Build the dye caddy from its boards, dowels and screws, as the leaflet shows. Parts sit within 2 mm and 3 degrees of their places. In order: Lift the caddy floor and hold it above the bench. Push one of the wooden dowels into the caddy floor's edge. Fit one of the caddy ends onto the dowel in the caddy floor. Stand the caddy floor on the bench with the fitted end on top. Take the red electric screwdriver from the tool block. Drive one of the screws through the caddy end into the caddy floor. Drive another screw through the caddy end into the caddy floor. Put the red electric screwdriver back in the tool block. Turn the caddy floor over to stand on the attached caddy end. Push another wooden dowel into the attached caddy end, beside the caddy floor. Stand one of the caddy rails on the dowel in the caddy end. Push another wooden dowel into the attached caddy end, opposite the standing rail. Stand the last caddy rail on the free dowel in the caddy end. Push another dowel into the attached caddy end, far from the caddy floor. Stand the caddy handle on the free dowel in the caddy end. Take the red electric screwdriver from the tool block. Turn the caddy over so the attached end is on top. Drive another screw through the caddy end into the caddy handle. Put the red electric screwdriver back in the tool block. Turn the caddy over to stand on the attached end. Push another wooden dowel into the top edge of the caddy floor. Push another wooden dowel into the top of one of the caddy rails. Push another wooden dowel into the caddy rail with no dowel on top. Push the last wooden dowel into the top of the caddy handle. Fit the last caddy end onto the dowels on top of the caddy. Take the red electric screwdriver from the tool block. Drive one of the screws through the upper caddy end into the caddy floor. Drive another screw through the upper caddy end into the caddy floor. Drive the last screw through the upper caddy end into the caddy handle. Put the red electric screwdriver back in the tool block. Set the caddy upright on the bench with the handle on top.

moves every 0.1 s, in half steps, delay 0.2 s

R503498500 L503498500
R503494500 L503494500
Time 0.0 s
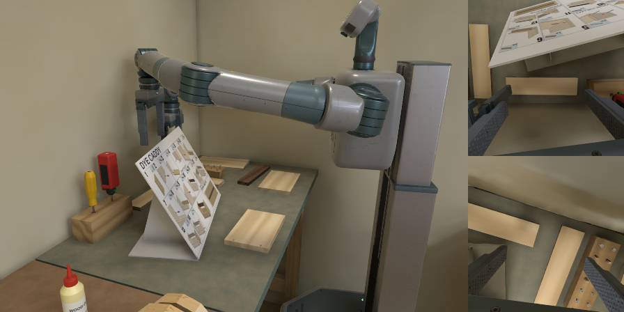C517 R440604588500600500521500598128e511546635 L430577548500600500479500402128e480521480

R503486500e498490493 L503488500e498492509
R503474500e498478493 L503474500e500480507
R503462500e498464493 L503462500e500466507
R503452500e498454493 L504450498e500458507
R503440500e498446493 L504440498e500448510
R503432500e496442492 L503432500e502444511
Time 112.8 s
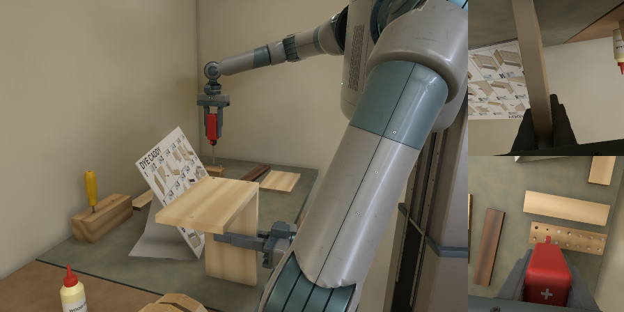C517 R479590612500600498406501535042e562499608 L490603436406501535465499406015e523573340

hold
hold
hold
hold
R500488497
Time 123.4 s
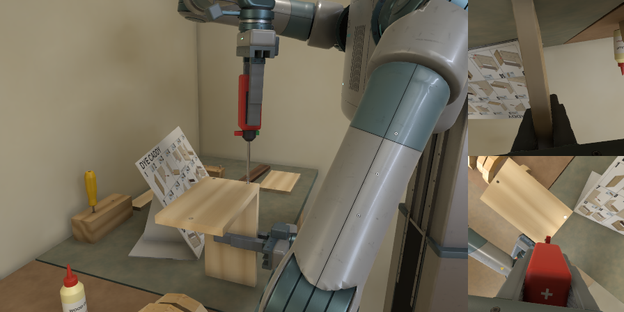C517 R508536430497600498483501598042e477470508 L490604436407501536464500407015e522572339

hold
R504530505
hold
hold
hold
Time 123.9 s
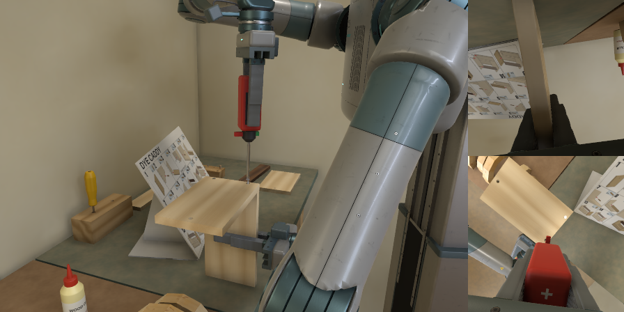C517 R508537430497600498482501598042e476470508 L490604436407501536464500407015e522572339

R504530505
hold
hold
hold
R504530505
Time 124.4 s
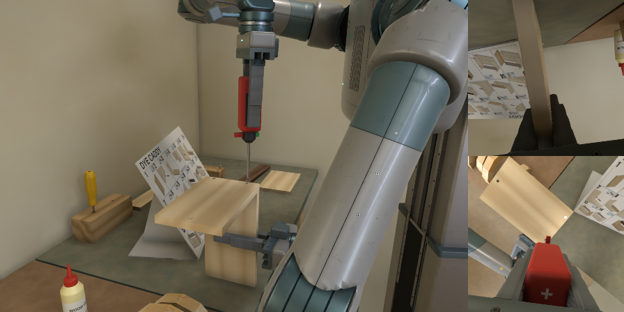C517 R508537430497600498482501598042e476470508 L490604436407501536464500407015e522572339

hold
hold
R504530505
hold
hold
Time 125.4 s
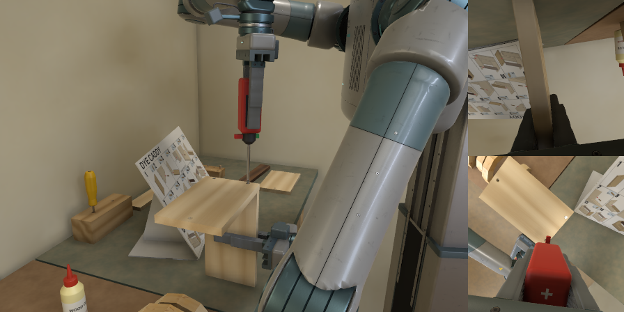C517 R508538430497600498482501598042e476471508 L490604436407501536464500407015e522572339

hold
hold
R502530504
hold
R504530505
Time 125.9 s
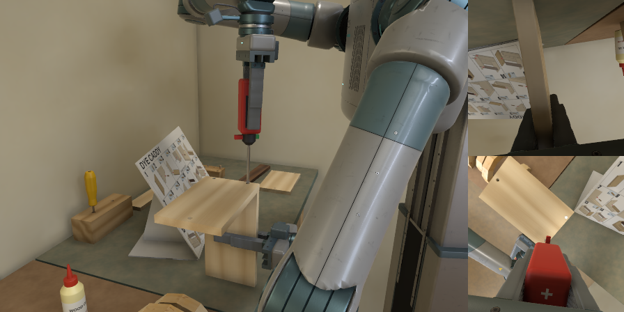C517 R508538430497600498482501598042e476471508 L490604436407501536463500407015e522572339

hold
hold
hold
hold
R504528505
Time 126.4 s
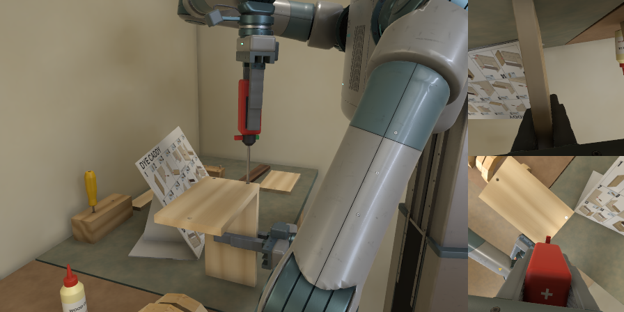C517 R508539430497600498482501598042e476471508 L490604436407502537463500407015e522572339

R501530506
hold
R502530504
R504530505
R504530505
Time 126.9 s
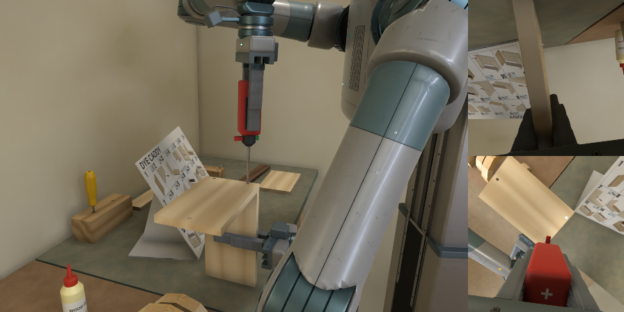C517 R508539430497600498482501598042e476472508 L490604436407501537463500407015e522572339

hold
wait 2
R502532504
hold
hold
R502530507
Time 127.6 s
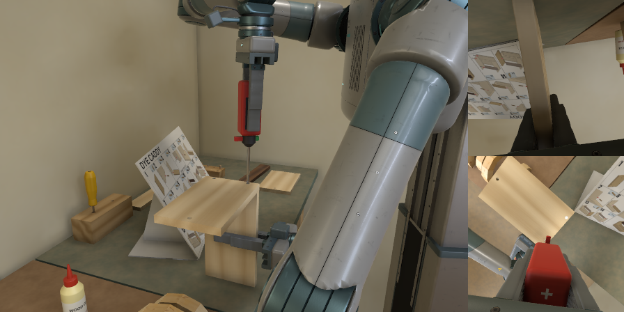C517 R508539430497600498482501598042e476472508 L490604436407502537463500407015e522572339

hold
hold
hold
hold
R502516504
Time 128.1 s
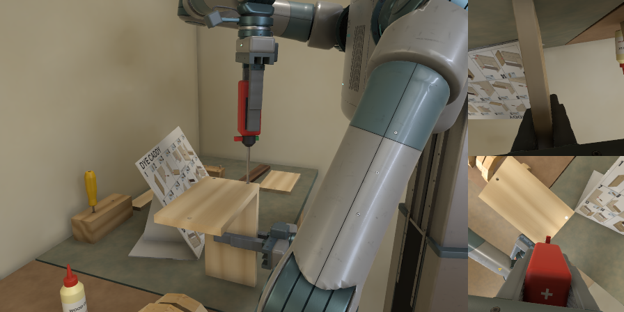C517 R508539430497600498482502598042e476472508 L490604436407502537463500407015e522572339

R502500504504506498500
R499476504
R498450506506508499500
R490438513506506499500
R480442520503508500500
R453460540500512500500
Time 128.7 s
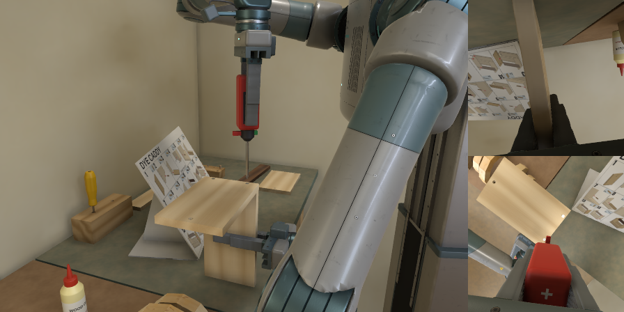C517 R507535430498600500485499599042e477469508 L489604436406501535465500406015e522573339

R424474561500516500500
R400482580500516500500
R385488591502518501500
R378488596500516503500
R377488598500516503500
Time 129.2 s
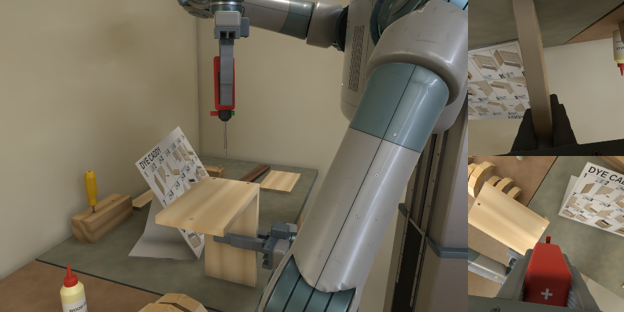C517 R493528441499600501495499600042e479466521 L490604436406501535465500406015e523573340

R377488598500516503500
R375490597500516503500
R375494597500516503500
R375500597500514503500
R377514595500514503500e512520537
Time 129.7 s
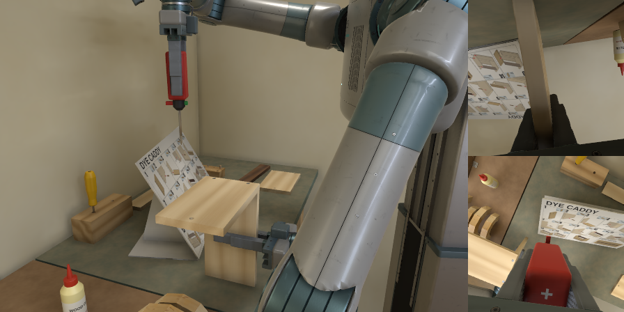C517 R465526462499600501507499600042e484469542 L490603436406501535465500406015e523573339

R378528593502514504500e508520526
R382548591502514504500
R385562587502514504500
R392578581500514503500
R397588578500514503500
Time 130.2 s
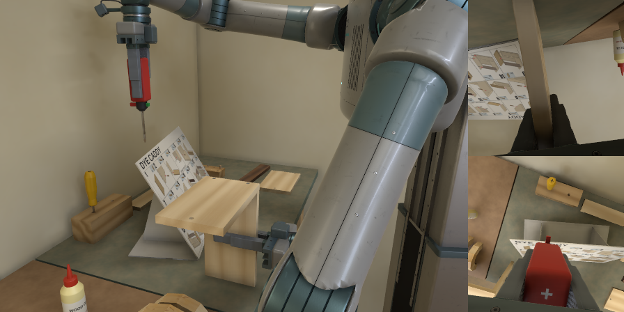C517 R438532483499600502518499598042e487474551 L490604436406501535465500406015e523572340

R403598573500514503500
R408604569502514504500e488558479
R419614562502514504500e484562468
R430622553502512504500e483564462
R448622536500510503500e488562463
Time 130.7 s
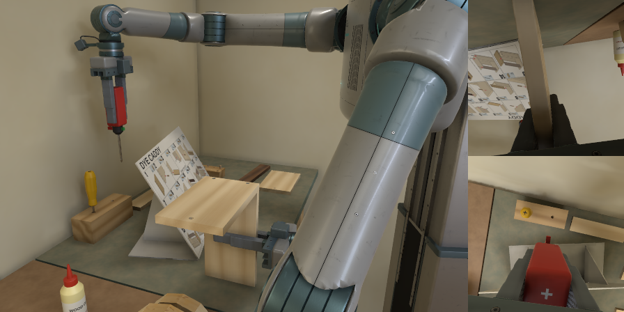C517 R416553500499600501529499596042e486486550 L490604436406501535465500406015e523572340

R465612524 L503498500499500502500
R480582510500504503500
R492554504
R498524499
R501508498
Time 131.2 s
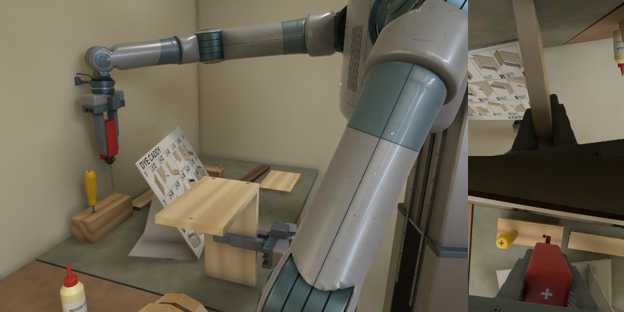C517 R406577507499600502535499594042e483498544 L490604436406501535465500406015e523573339

hold
hold
hold
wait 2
R504494498
R505494496
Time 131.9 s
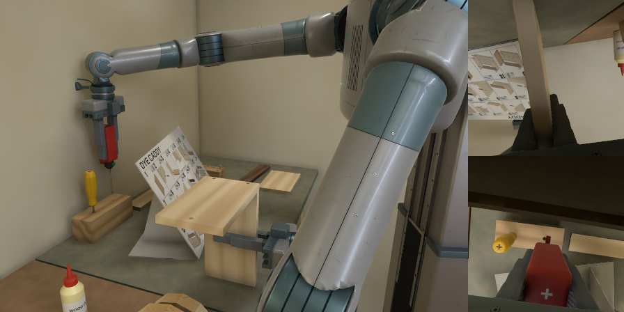C517 R405579507498600502535499594042e483501543 L490604436406501535465500406015e523573340

hold
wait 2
R501506498500498503500
R501516498499498504500
R501526498
R502528501
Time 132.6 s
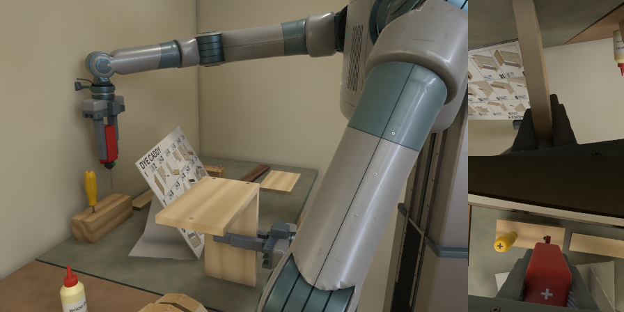C517 R406580507498600502535499594042e483501543 L490604436406501535465500406015e523573340

R500530500
R503534500
R503544500
R502554501 L503498500499500504500
R502556501
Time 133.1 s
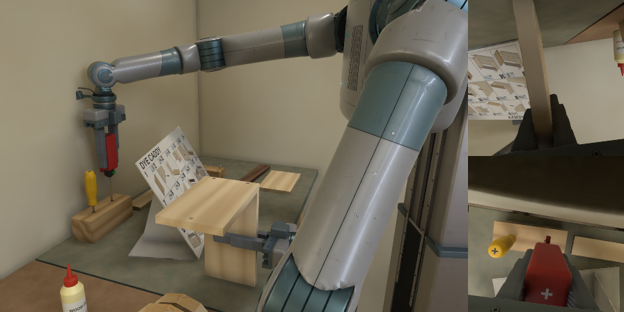C517 R405587507497600501534500594042e484505542 L490604436406501535465500406015e523573340

R503550500
R503538500
R503526500e498514483
R502514501e498508486
Re497498490
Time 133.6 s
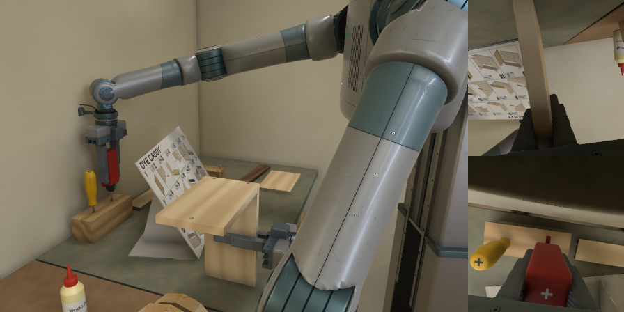C517 R405599507497600501534500594042e484512539 L490604436406501535465500406015e523573340

hold
hold
hold
R502498501499500502520
hold
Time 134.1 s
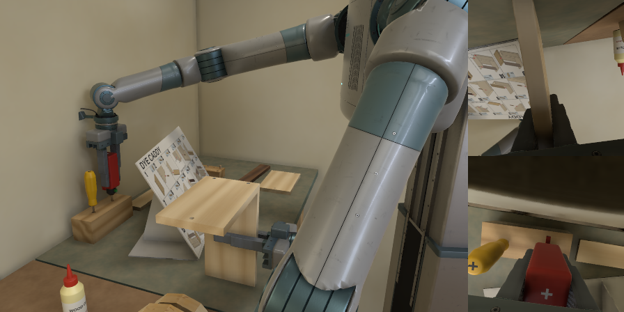C517 R405601507497600501534500594042e484512538 L490603436406501535465500406015e523573340

hold
hold
hold
hold
R504496498
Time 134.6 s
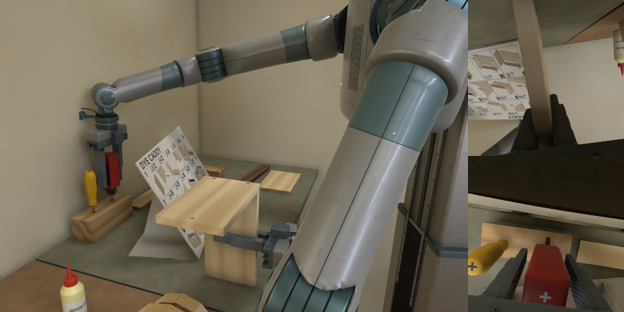C517 R405601507496600501534501594062e484512539 L490604436406501535465500406015e523573340

R504482498
R503460500
R503422500
R504394501
R506376499
R506378499
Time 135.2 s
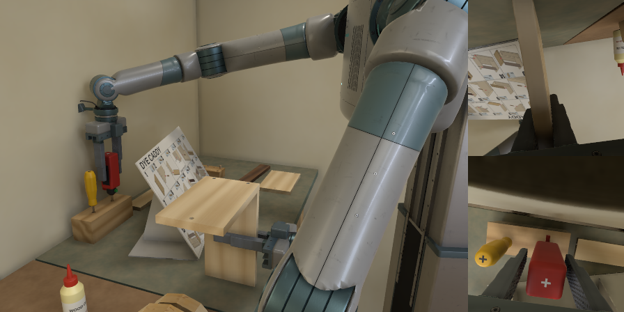C517 R405593507496600501534501594062e484509541 L490604436406501535465500406015e523573340

R504400498e492448501
R503430500e496460499
R503464500501500498500
hold
hold
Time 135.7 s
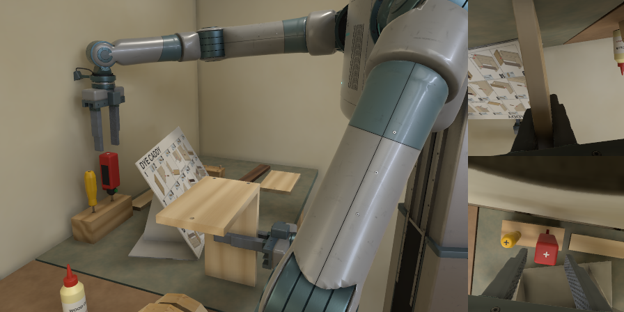C517 R405571506496600501534501594062e484497545 L490603436406501535465500406015e523572340

R503496500
hold
L503496500
L503484500
L501472498498500503500
L501466498490500503500
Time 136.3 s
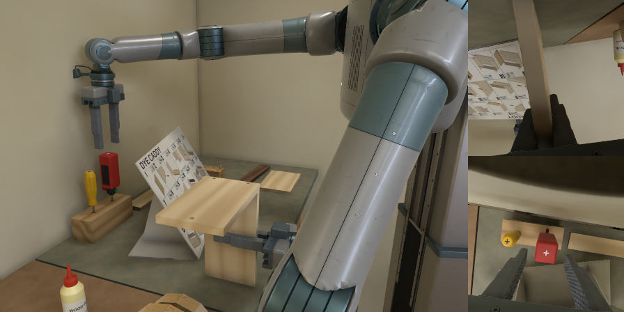C517 R406570506496600501534500594062e484496545 L490603436406501535465500406015e523573340

L500470500485500504500
L503480500474500508500e484488501
L503488500465500514500e484490505
L502492501460500517500e492496504
L500494503458500516500e512504494
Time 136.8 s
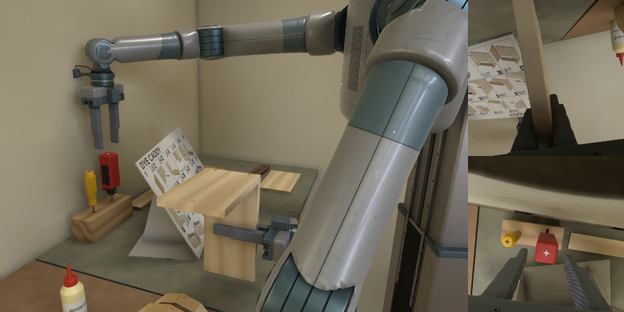C517 R405570506496600501534500594062e484496545 L490599436406501535465492407015e522571338

L502494504458500516500
L503494502458500516500
L505494504458500516500
L505496504456500515500
L504496505456500515500e489500512
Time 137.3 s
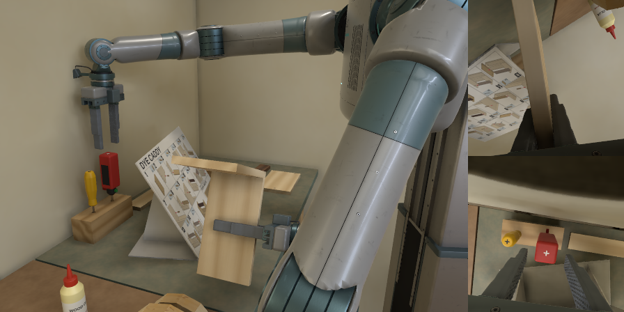C517 R406570506496600501534500594062e484496545 L490598436406501535468458415015e523572338

L504494505458500516500
L505494506460500517500
L504494508458500516500e513508502
L506494509458500516500
L507494508458500516500
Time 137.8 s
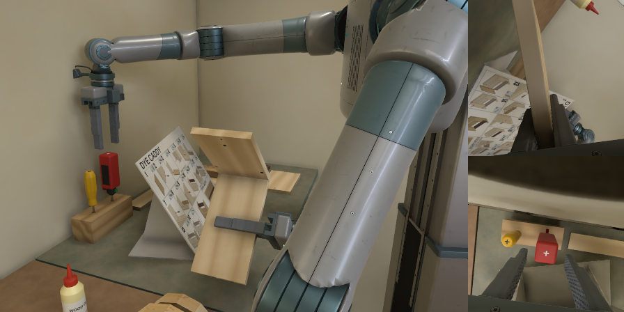C517 R405571506497600501534500594062e484496545 L490598437406501535475429434015e521572340

L507494508460500517500
L504496508461500516500
L504494508459500514500e488500516
L506494509459500514500
L506494509459500514500e508506506
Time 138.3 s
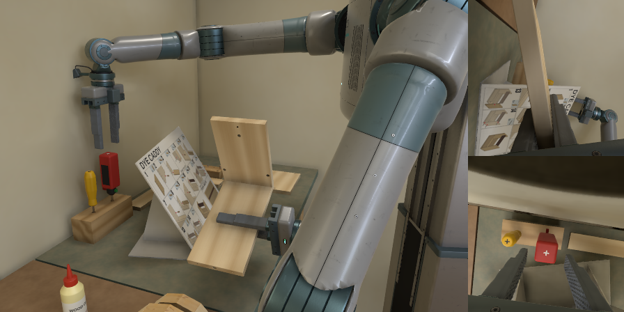C517 R406570506496600501534500594062e484496545 L491597439406501534486408462015e523574342

L506494509461500516500e516510502
L507494508461500516500
L507494510460500517500
L507494510460500517500
R502498501 L506496512461500516500
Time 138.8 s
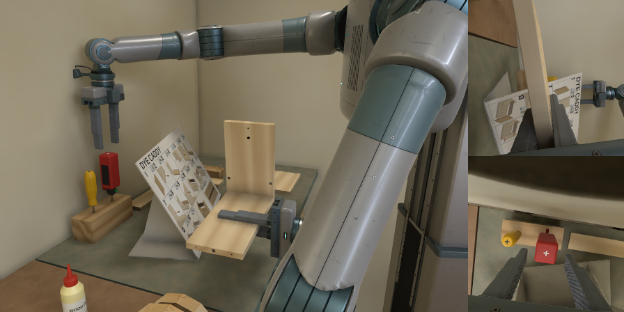C517 R406571506496600501534500594062e484496545 L492597441406501534497400495015e524575343

L506494512461500516500
L506494512459500514500e509506504
L507494510459500514500e513506502
L507494510462500514500e508504503
L507494510461500516500e494502511
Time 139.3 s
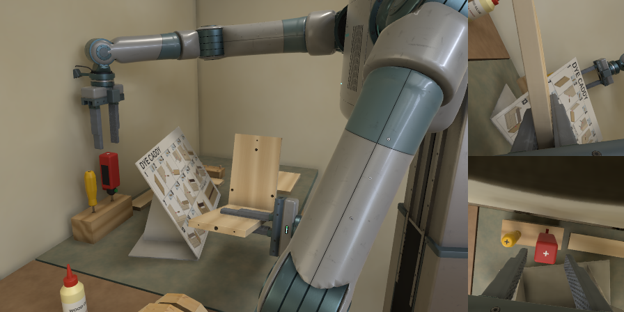C517 R405571507497600501534500594062e484496545 L492596444406500534511405529015e524576346

L506494512461500516500
L504494511461500516500
L506494512461500516500
L507494510461500516500
L507494510459500514500e512506501
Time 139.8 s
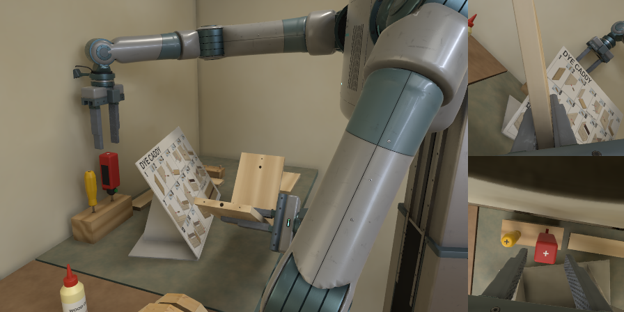C517 R405571507497600501534500594062e484496545 L494596446406499534521422558015e524577348

L507494510461500516500e513506500
L506494509461502516500
L506494509461502516500
L506494509459500514500
L506494509459500514500
